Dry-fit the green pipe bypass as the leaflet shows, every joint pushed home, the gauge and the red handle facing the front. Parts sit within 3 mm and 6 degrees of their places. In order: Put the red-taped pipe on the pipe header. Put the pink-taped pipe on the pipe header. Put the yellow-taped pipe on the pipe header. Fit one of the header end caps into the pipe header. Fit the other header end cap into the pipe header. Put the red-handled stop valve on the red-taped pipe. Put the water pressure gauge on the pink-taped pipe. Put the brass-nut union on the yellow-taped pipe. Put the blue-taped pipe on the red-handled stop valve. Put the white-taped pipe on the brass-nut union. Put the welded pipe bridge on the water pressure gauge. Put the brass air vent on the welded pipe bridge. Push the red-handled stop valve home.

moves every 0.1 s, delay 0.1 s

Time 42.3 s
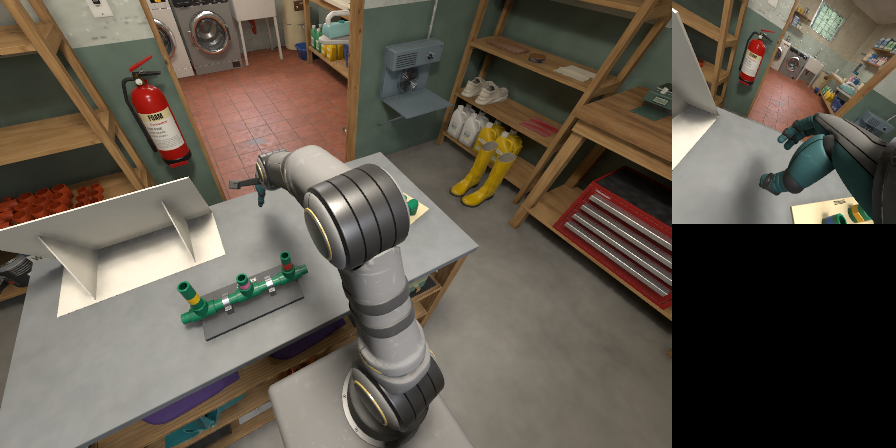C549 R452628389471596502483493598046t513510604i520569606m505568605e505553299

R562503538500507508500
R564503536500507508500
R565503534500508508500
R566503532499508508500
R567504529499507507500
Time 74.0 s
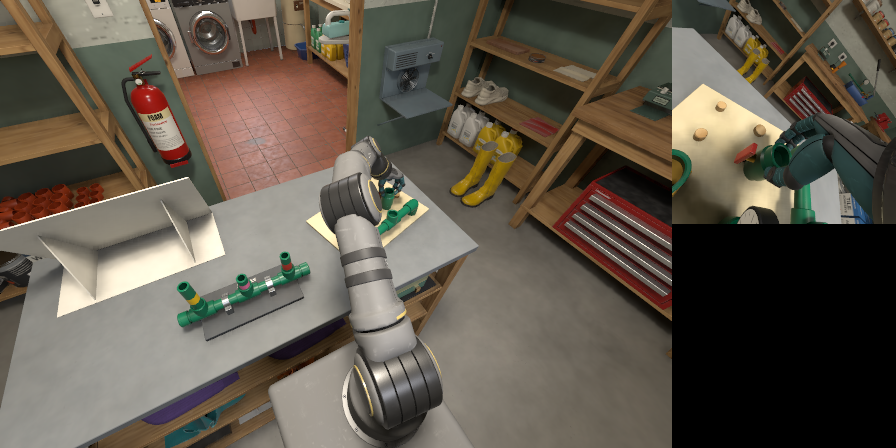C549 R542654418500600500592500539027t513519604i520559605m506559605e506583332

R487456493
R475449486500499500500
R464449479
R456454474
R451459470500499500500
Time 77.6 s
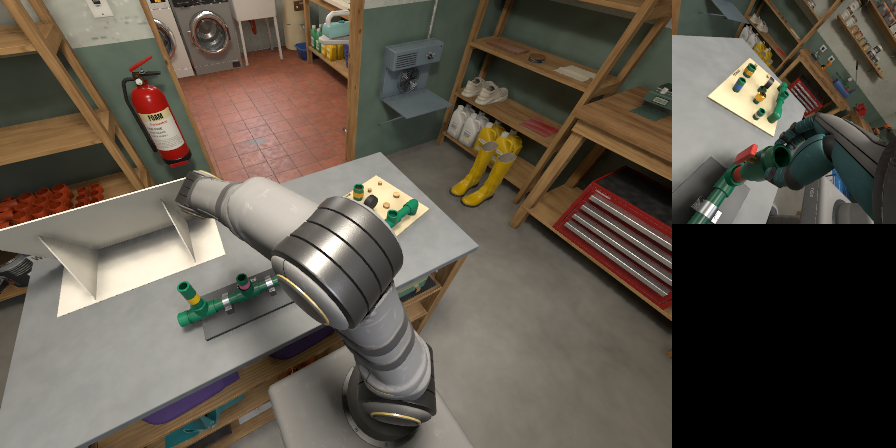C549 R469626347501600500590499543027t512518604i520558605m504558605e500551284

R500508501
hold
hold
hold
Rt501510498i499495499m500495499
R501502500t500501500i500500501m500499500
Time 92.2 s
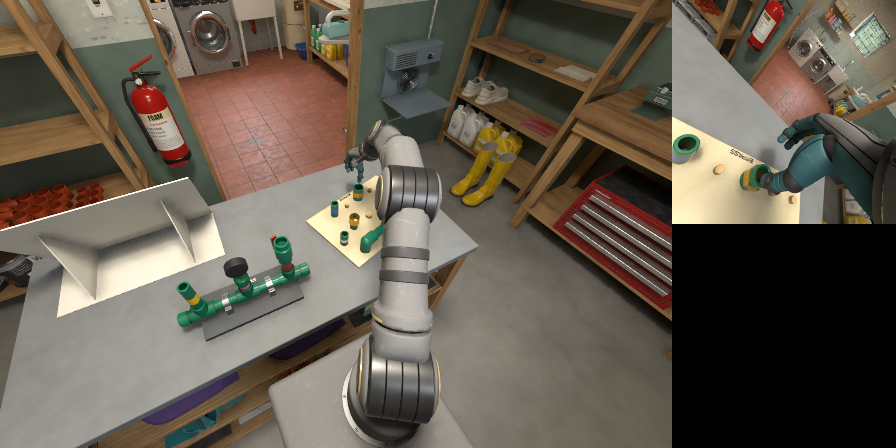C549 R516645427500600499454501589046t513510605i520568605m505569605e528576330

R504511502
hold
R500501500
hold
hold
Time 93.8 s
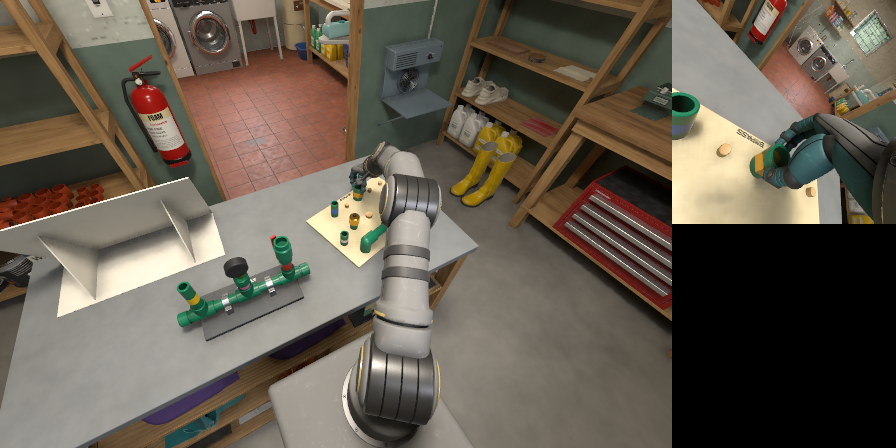C549 R518659428500600500454500589030t513517605i520559606m505561605e530583334

Rt500508498i499496499m500498499
Rt501517496i499494498m500495498
R500494500t502521494i499491497m500492497
R499483500t502519495
R493470497500499499500i499490497m500491497
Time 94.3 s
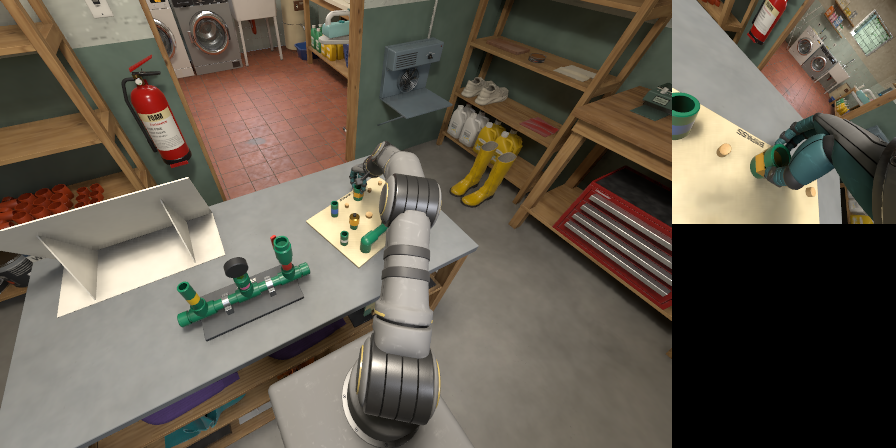C549 R518659428500600500454500589027t513519604i520558605m505560605e530583334

R481459491500497499500
R467456484500496500500m500491498
R454458477500495500500
R447464473500495500500
R442469471500495500500
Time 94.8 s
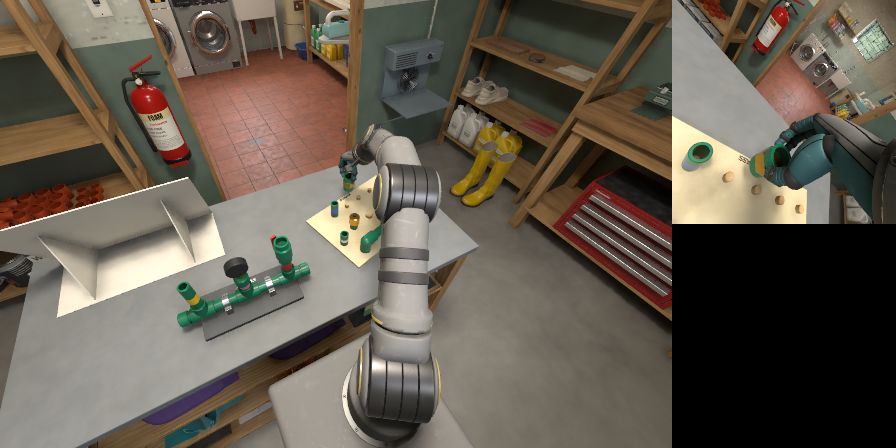C549 R507643423500600500450500587027t513519604i520558605m505560605e526573328

R441473469500495500500
R440475469500495500500
R440476467499495500500
R441477467499495500500
R441477466499495500500
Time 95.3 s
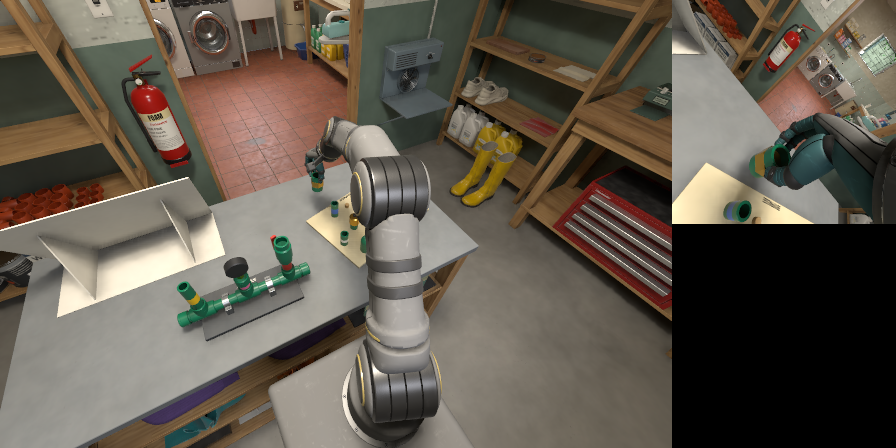C549 R483632410501600501444500583027t513519604i520558605m505560605e517562318

R442478465500494500500
R442478463500494500500
R443479461500495500500
R444478460500495501500
R446479458499495501500
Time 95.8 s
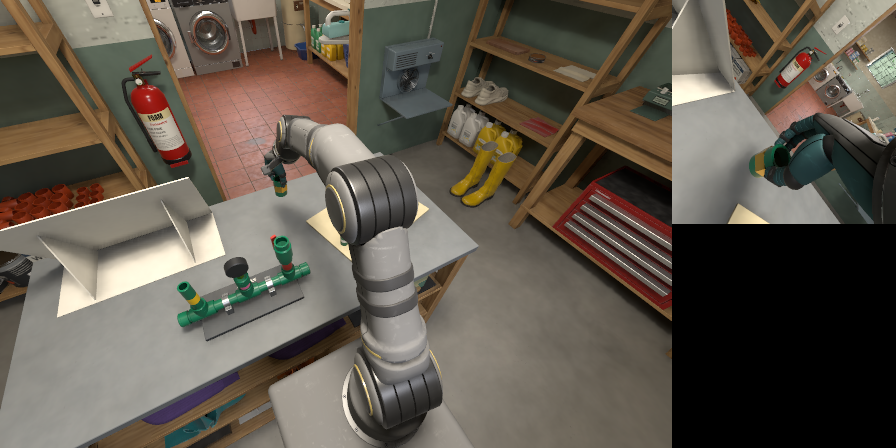C549 R459623395501600501438500579027t513519604i520558605m505560605e510557308

R448479456499494500500t503519495
R450480454499495500500
R452480451500495500500
R454481449500495500500
R457482446500494500500
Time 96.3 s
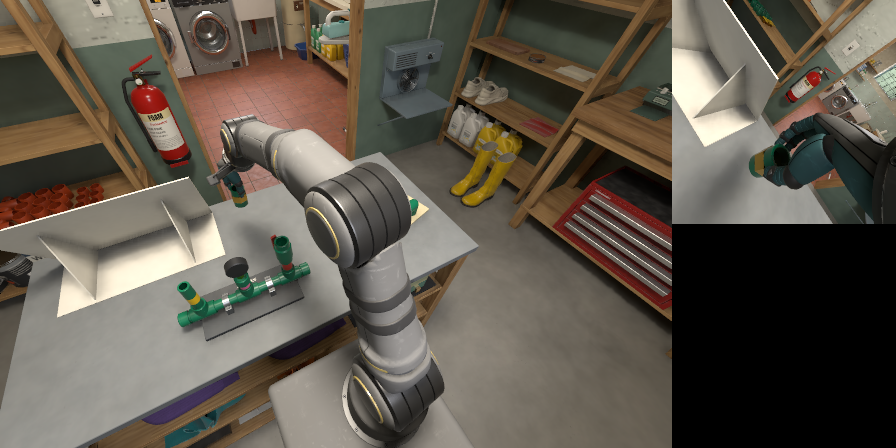C549 R437615376501600500433500574027t514519604i521558605m505559605e505553299

R461483443500494500500
R466485440499495500500
R471487437499495500500
R476491434499495500500
R482495432500495500500
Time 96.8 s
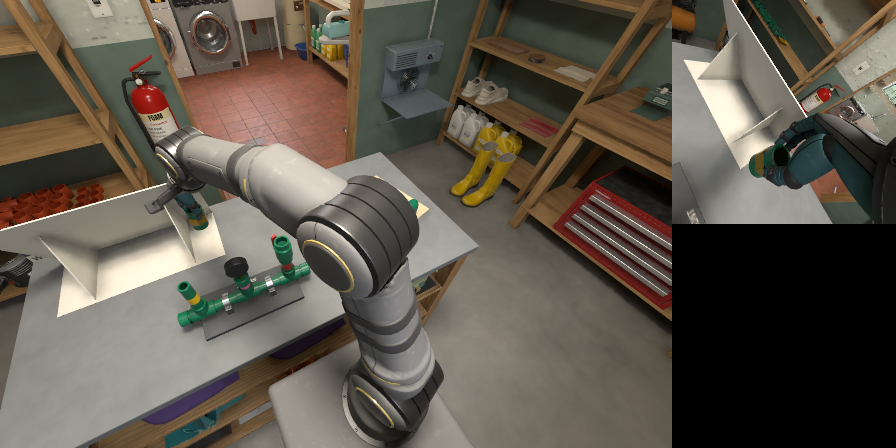C549 R422609352501600500427501569027t514519604i521558605m505559605e505551290

R490502432500495500500
R497511434500495500500
R502518445499495500500
R504523462
R504520479499498500500
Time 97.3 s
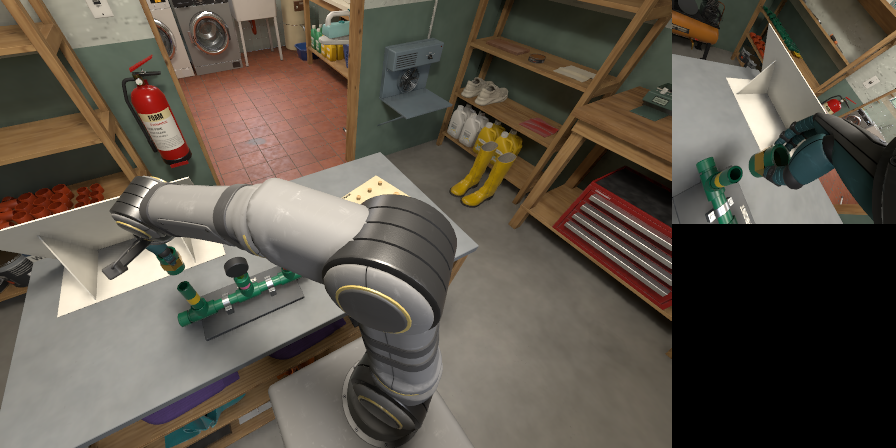C549 R419612325500600500423500563027t514519604i521558605m505559605e511548281

R503514491
hold
R501502500
hold
hold
hold
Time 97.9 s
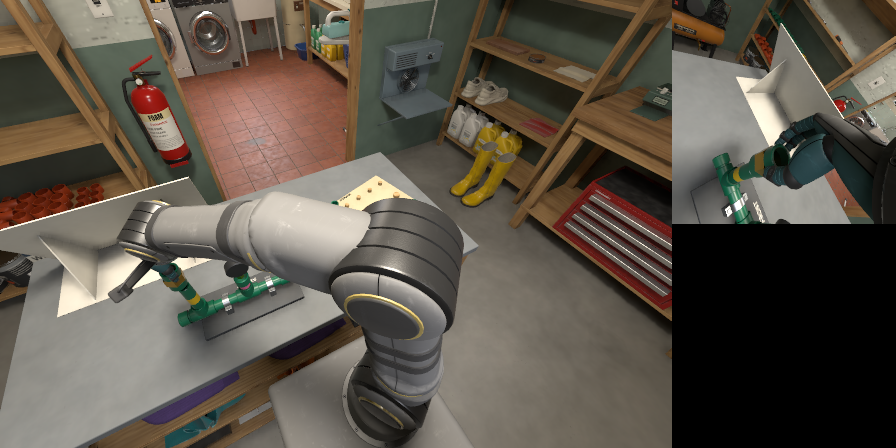C549 R420617321501600500422501562027t514519604i521558605m505559605e512548280

hold
R500499502
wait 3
R501499501
hold
hold
R501503501502501499500
R501507501504503498500t501519495i498491498m500491496
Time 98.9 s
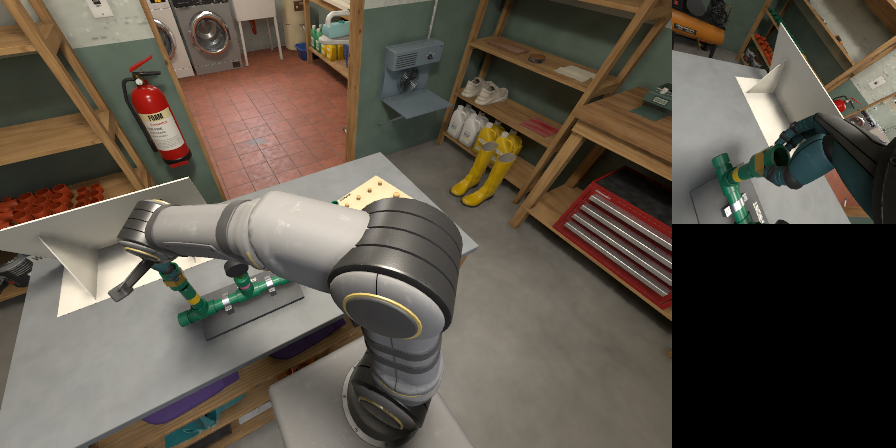C549 R420617322501600500422501562027t514519604i521558605m505559605e512548280

R501511501
R501512500
R501513500
R501513501
R501513501
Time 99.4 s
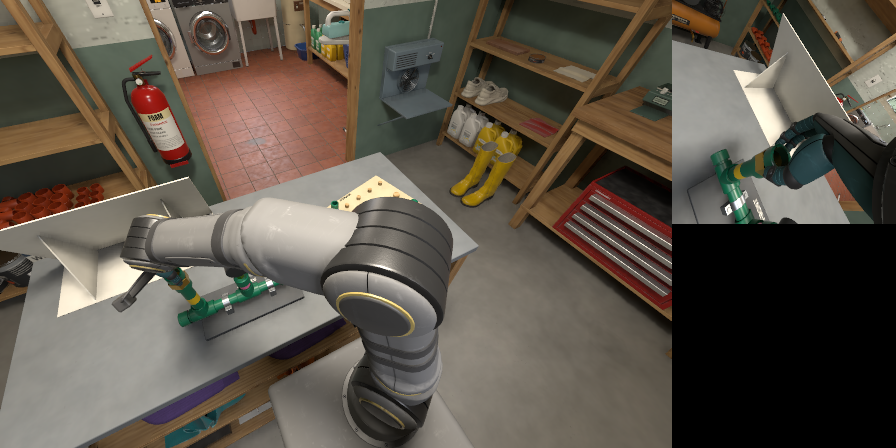C549 R420622322502600503424500564027t514519604i520558605m506559604e510548281

R500513501
hold
hold
R501502501
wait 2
Rt500510498i500495499m500496499
R501501501t500499500i500499500m500499500
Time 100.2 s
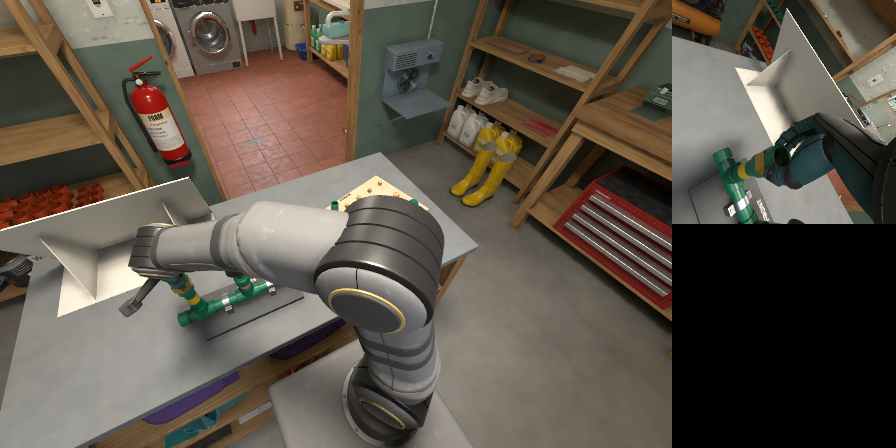C549 R420625322502600503424500564027t514519604i520558605m506559604e509548282

Ri500501500m500501500
R501500501t500499500i500502500m500502500
Rt500499500i500503500m500503500
R500497501t500498500i500503500m500503500
R500487502t500493500i500508500m500508500
R499476505t500498500i500503500m500502500
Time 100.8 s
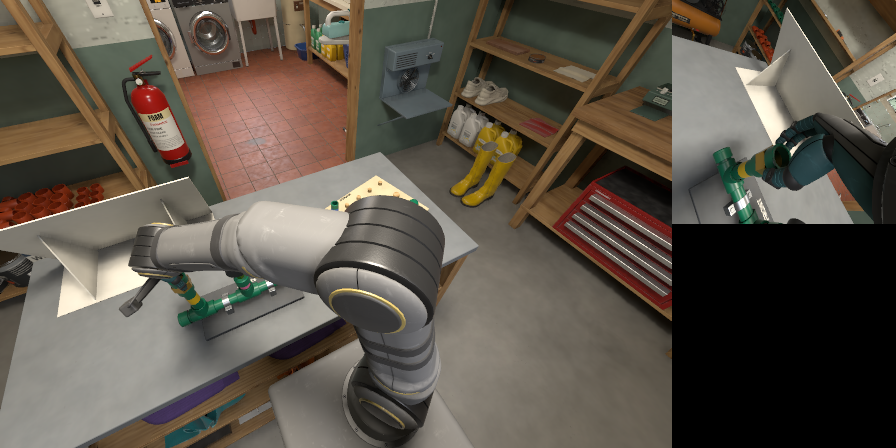C549 R420625322502600503424500564034t513516604i520562605m506563604e509548281

R499468520t499500500m500500501
R499467538
R503474556500499500500
R508484566
R515494571500499501500
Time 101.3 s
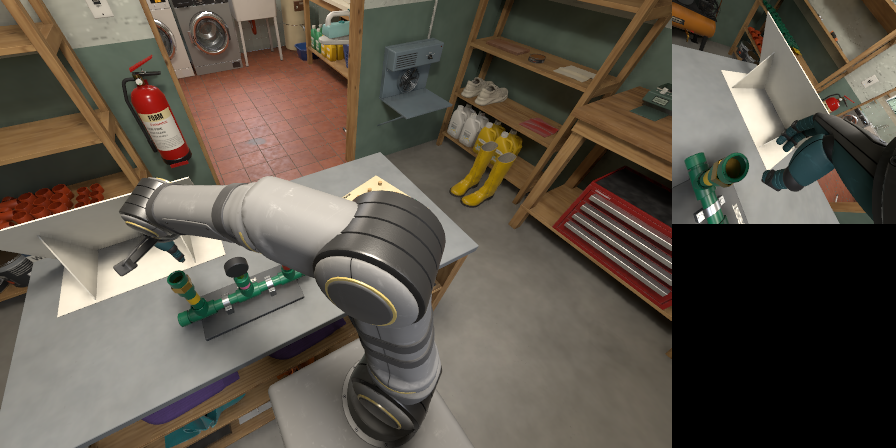C549 R420614334503600503423500564037t513514604i520565605m506564605e509548283

R522501571500499501500
R529507569500499501500
R534510566
R539512562500499501500
R544514559
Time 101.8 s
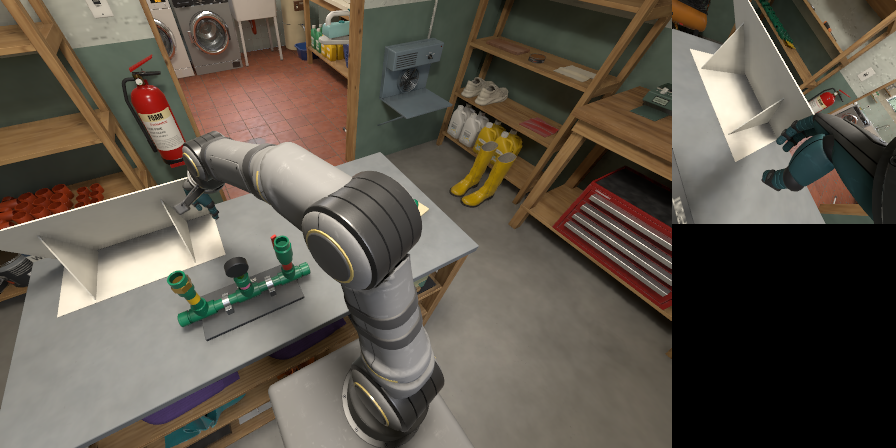C549 R429615362502600503422500563037t513515604i520565605m506564605e506551293

R548516555
R552517551500499500500
R554518547
R556518544499499500500
R559520541499499501500e513510523
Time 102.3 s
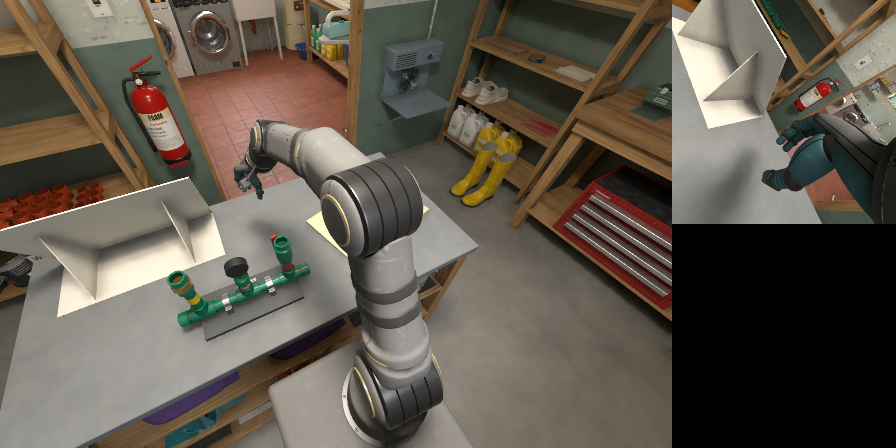C549 R449622384501600502422500562037t513515604i520565605m506564605e509554303

R560521539
R562523535
R562523533500499500500
R563526530
R562528528500499500500
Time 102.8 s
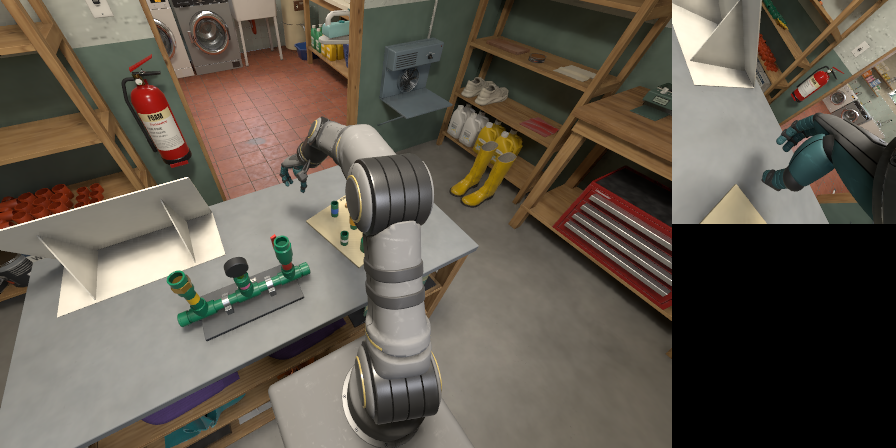C549 R474631399500600501421500561037t513515604i520565605m506564605e515558313

R560533525
R555536521500499501500
R541536515
R526532509
R512521504
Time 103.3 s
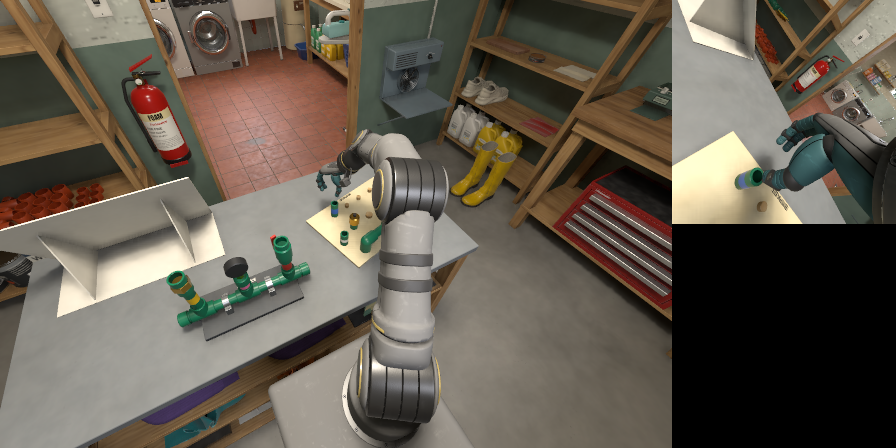C549 R496645408499600500420499560037t513515604i520565605m506564605e524566322

R505512502
hold
hold
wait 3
R500499499
hold
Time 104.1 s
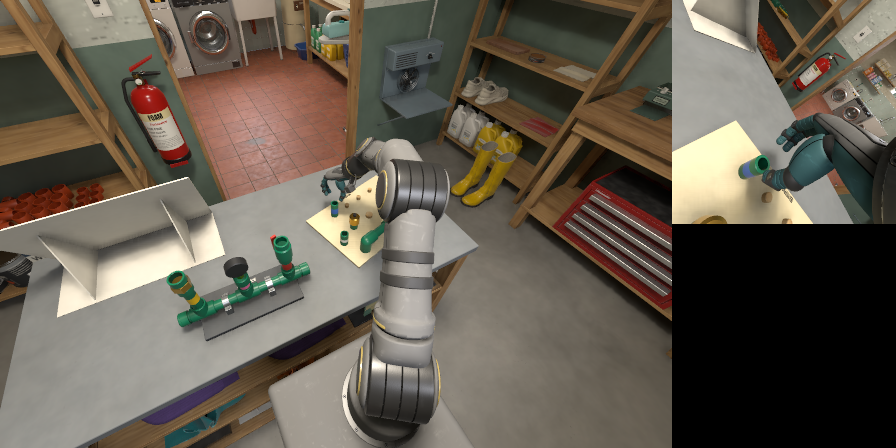C549 R498649409500600501420499560037t513515604i520565605m506564605e526569325

hold
R500500499
hold
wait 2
R500507500499500499500
R500514499
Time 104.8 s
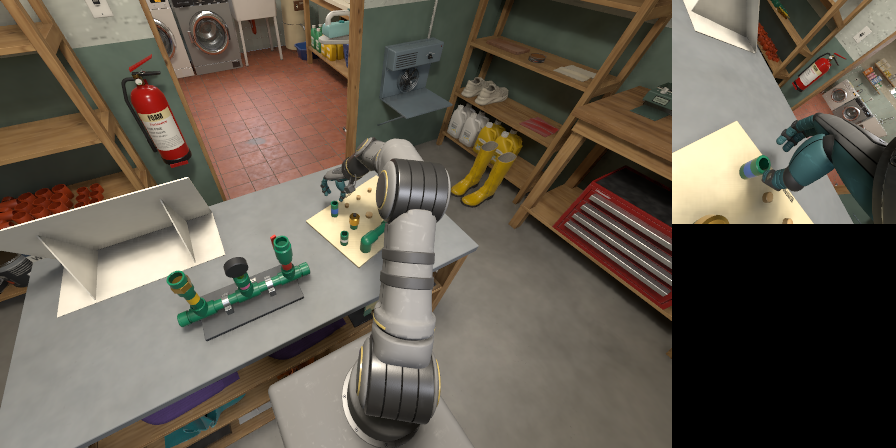C549 R498649409500600501420499560037t513515604i520565605m506564605e526569324

R500521499
R500524499t500503500i500497500m500497500
R500523500t500505500i500495500m500495500
R500519500t500505500m500495500
R500513500t500505500i500495500m500494500
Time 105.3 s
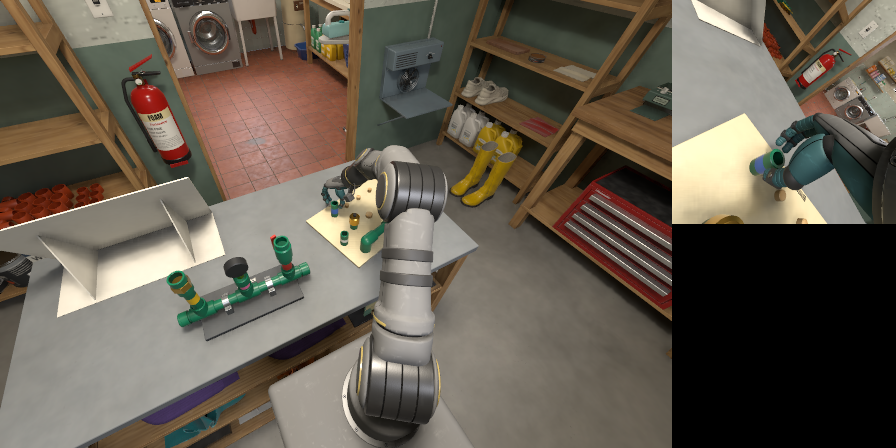C549 R498658408500600500420500560031t513518604i520561605m506561605e527572327

Rt500504500i500495500m500494500
Rt500504500i500495500m500494500
Rt500504500i500495500m500494500
Rt500499500i500495500m500499500
Rt500499500i500495500
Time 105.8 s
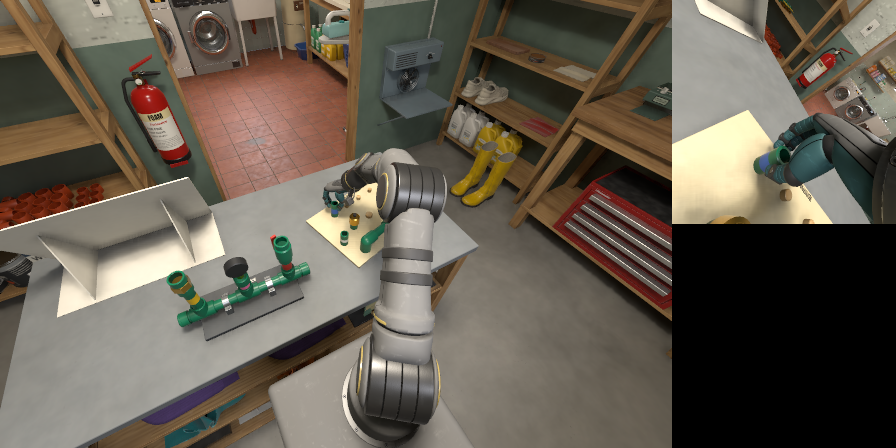C549 R498660408500600500420500560020t513521605i520554605m506554606e527573328

Rt500504499i499499500m500497499
Rt501513497i499497499m499493498
R500494500t501517496i499495498m499492497
R500483500
R495469497i499494498m500492497
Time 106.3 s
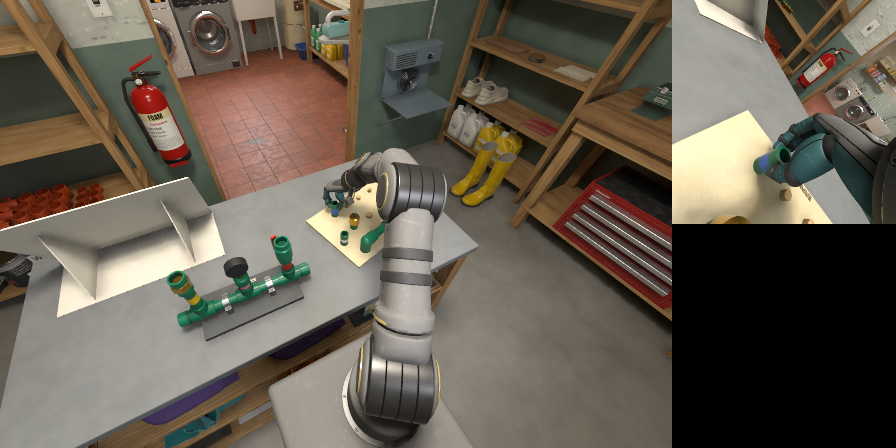C549 R498659408500600500420500560018t513523604i520553605m505553606e527573328

R488456492500499500500
R478448484
R470446477
R464447471500498500500t501515496i499493498m500491497
R461450467t501517495m500490496
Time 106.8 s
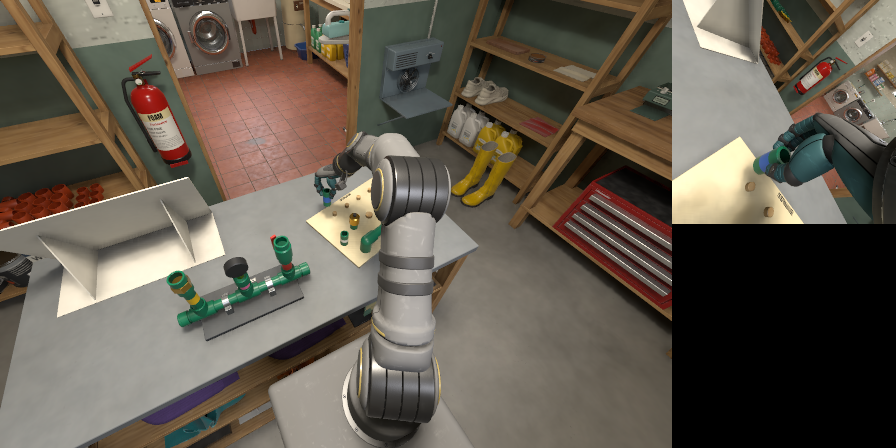C549 R491641403500600500420500559018t513523605i520553605m505553606e524564320

R460452465t501519494i499492497
R460454463499498500500t501520493i498491497m499489495
R462454460
R464455457499498500500
R468457454
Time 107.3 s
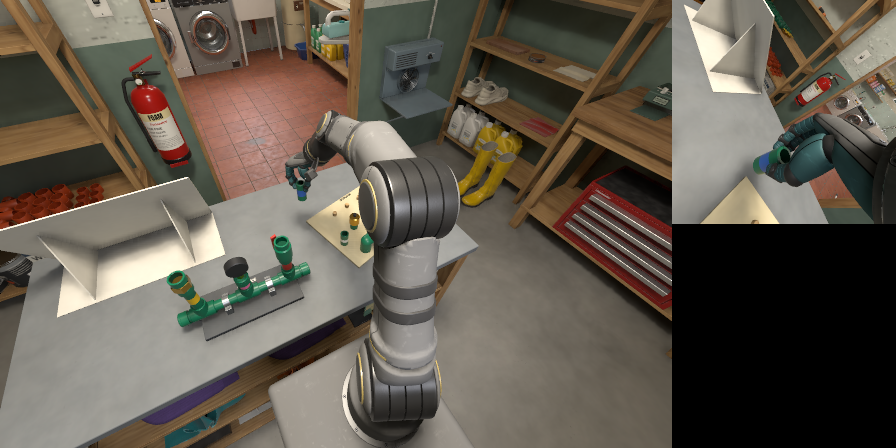C549 R475621388501600500418500557017t513523604i520553605m505553606e518553304

R472459449
R480463445500498500500
R488469439
R497481437499498500500
R505495436
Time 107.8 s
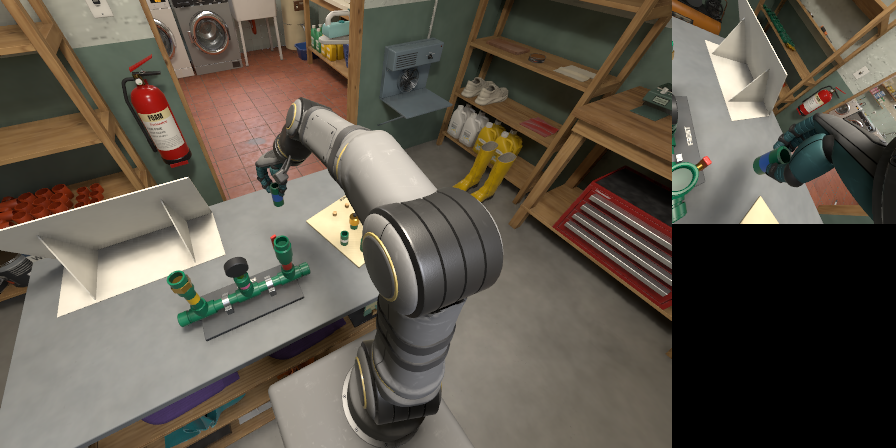C549 R466606365500600501417500556017t513523604i520553605m505553606e518547284

R510508446499498500500
R511517462
R508518479
R504513491
R502507497
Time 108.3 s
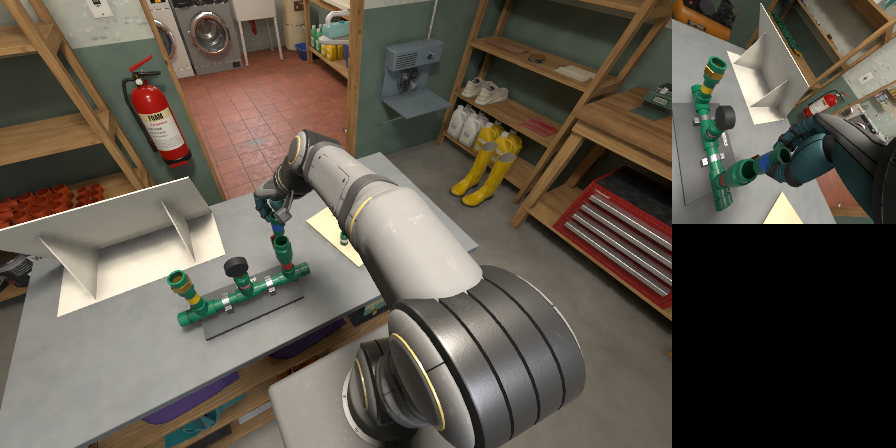C549 R469609348500600500416500554017t513523604i520553605m505553606e522548265

hold
hold
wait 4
R500500502
hold
hold
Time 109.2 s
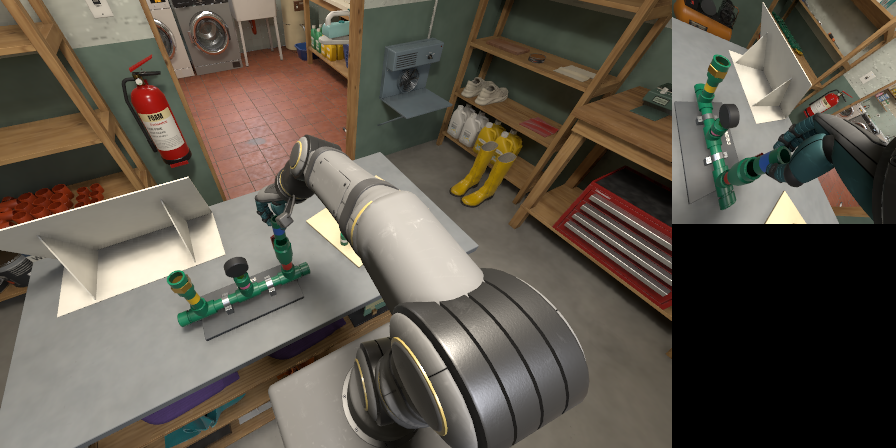C549 R469610347500600500416500554017t513523604i520553605m505553606e522548265

hold
hold
R500506500502500500500
R500512499503500501500
R500516499503500501500t500519494
R501515500
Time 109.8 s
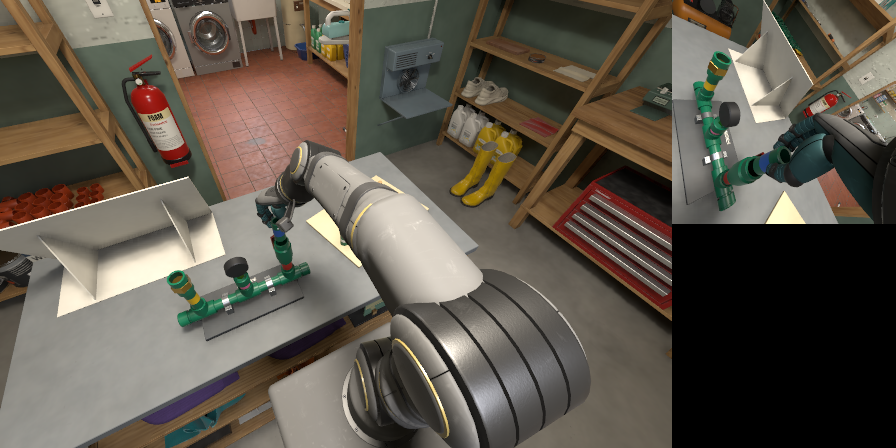C549 R469613347500600502416499554017t513523604i520553605m505553606e522548264

R500514501501500500500
R500513501
R500513501
R500512500
R501509500
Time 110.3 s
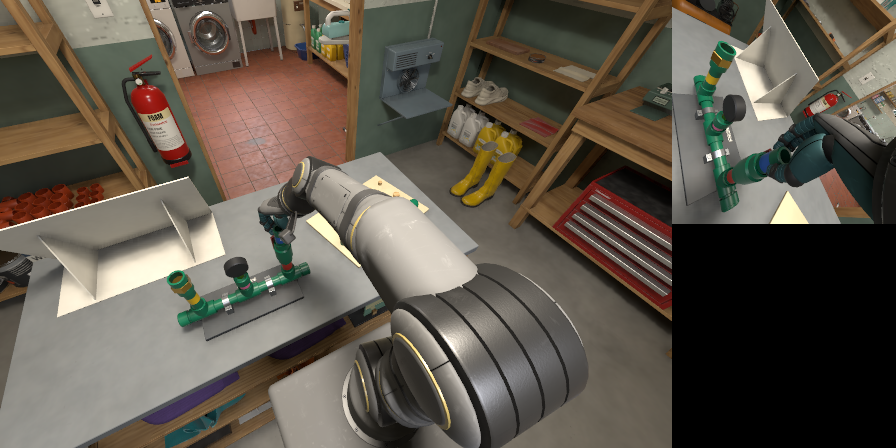C549 R469619347500600503416498554017t512523604i520553605m505553606e522548266

hold
hold
R500503501
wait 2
R500502501t501510498i500496499m500494498
Rt501500500i500499500m500499500
R500501501t500499500i500501500m500501500
Rt500499500i500502500m500502500
Rt500499500i500503500m500503500
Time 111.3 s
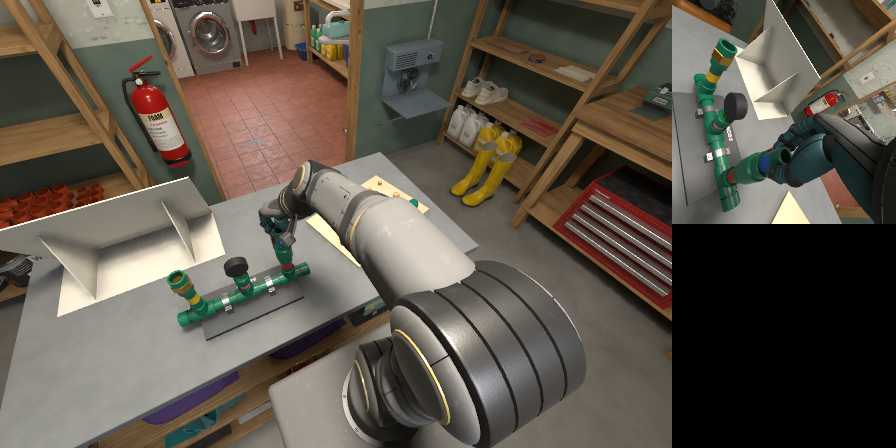C549 R469620347500600504416498554020t512521605i520553605m505554606e522547266

R500498501t500498500i500503500m500503500
R500489500t500492500i500509500m500510500
R500480502t500493500m500508500
R499472511t501496500m500506499
R499472523499501500500
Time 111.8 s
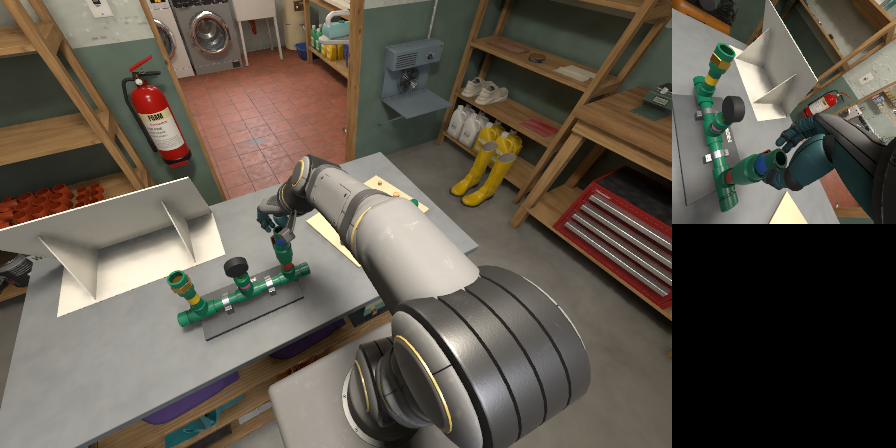C549 R469616347500600503416498554036t512515605i520562605m505564606e522548265

R503483540
R508498551499502500500
R517516555
R524528552500502500500
R532536545500502500500
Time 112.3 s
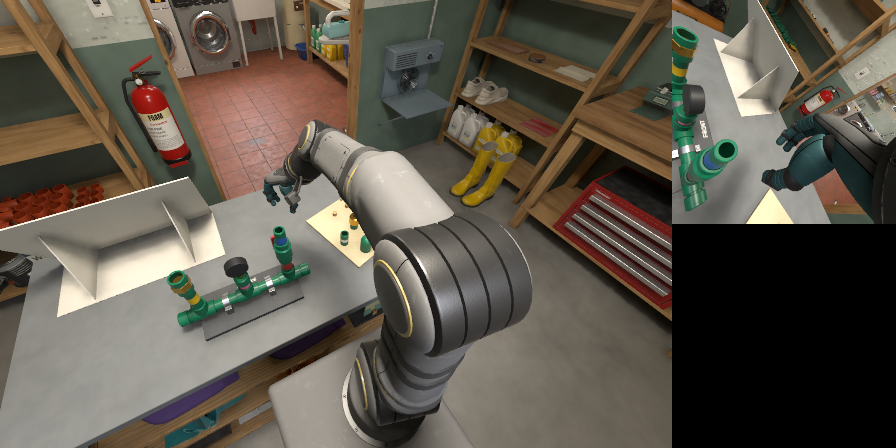C549 R471613364500600502417499556037t513514605i520564605m505564605e520547277

R538540538500502500500
R543543530499502500500
R546543523500502500500
R548544517500502500500
R549544511500502500500
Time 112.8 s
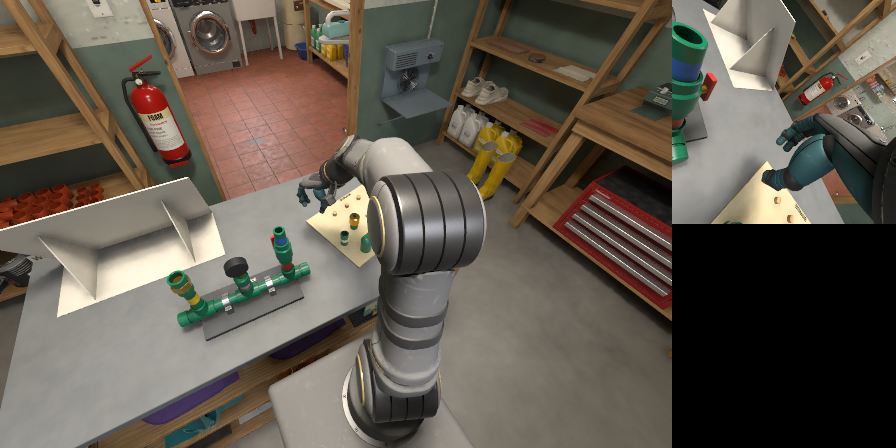C549 R487630377500600501418499558037t513514605i520564605m505565605e520549293

R546545506499502500500
R541545503499502500500
R530540501
R519532500
R509521499
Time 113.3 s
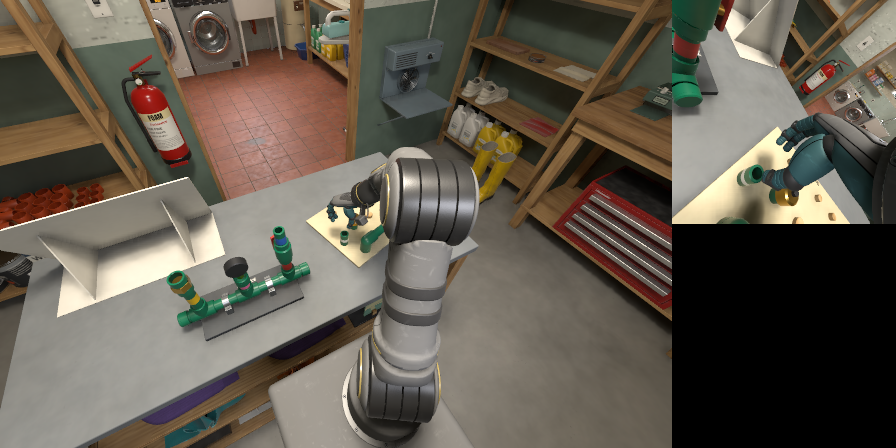C549 R504648380500600500420500560037t513514605i520564605m505565605e523553304

hold
R501504500
hold
hold
hold
R500507500500501500500
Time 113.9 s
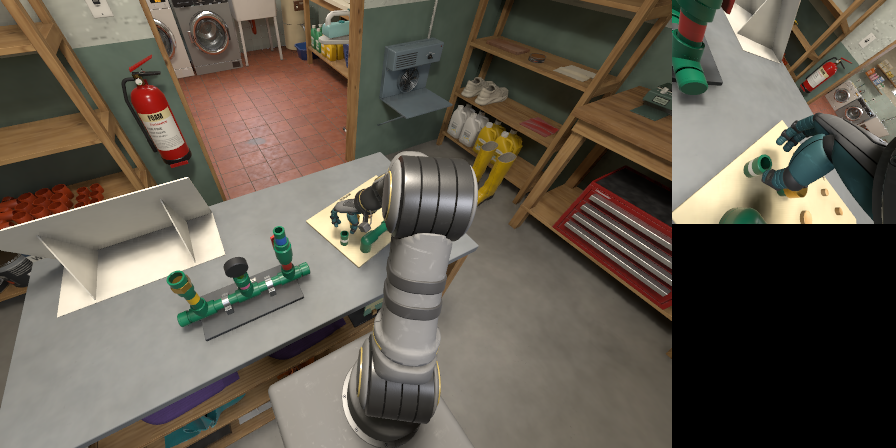C549 R506652380500600500420500560037t513514605i520564605m505565605e525555307

R500514500
R500521500
R499522501t500504500i500497500m500498500
R499521501t500506500i500495500m500496500
R500518501i500495500m500496500
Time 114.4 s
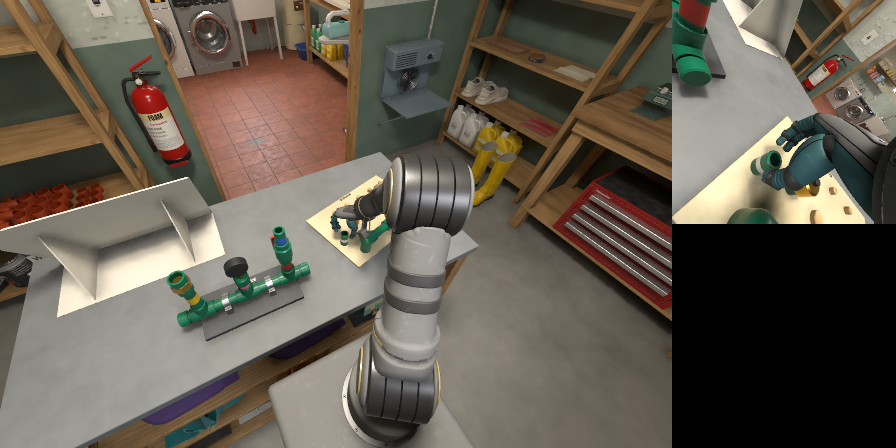C549 R506658380500600500420500560034t513516605i520562605m505564605e525556310

R500512500t500505500i500495500m500496500
R500507500t500505500i500495500m500496500
Ri500495500m500496500
Rt500504500i500495500m500496500
Rt500499500i500499500m500496500
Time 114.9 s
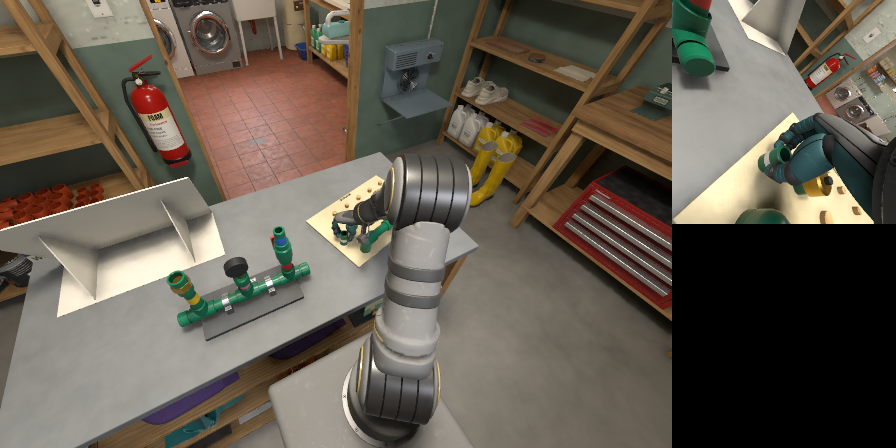C549 R505662380500600500420500560021t513523605i520556606m505557605e527558313

Rm500496501
Rt500505499i499497499m500499500
Rt501513496i499493498m500497498
Rt501514497
Rt501514496i499493498m500496498
Rt501514496i499492498m500495498
